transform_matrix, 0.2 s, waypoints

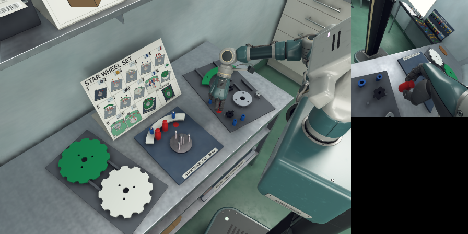R 375 -328 879, 0 0 -100, -22 98 0, 21, tips 15 28 124, 24 64 125, 6 64 124, -10 43 56, -22 42 51. Base. Camera 147 420 1812, 31 -51 -80, -85 -53 1
matrix: -0.976 -0.216 -0.001 0.375 -0.216 0.976 0.001 -0.328 0.001 0.001 -1.000 0.879; gripper: 0.021; thumb: 0.015 0.028 0.124; index: 0.024 0.064 0.125; middle: 0.006 0.064 0.124; ring: -0.010 0.043 0.056; little: -0.022 0.042 0.051
base: 0.000 0.000 0.000

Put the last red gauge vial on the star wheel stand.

matrix: -0.978 -0.208 -0.002 0.414 -0.208 0.978 0.002 -0.291 0.002 0.002 -1.000 0.882; gripper: 0.006; thumb: 0.016 0.037 0.122; index: 0.023 0.057 0.124; middle: 0.006 0.061 0.123; ring: -0.010 0.043 0.055
